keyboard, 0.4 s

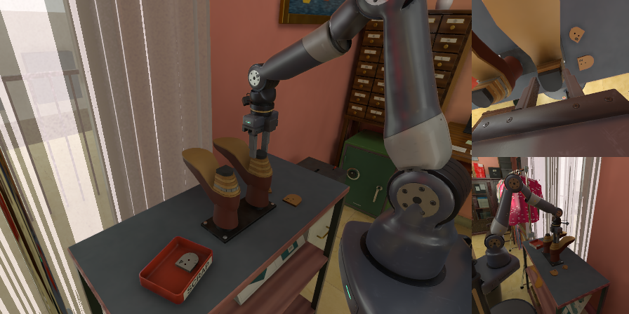R 80 360 752, 0 100 0, 69 0 72, 45. Camera 570, 1 45 89, 100 -3 0

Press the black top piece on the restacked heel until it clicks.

> d3 r10 s3
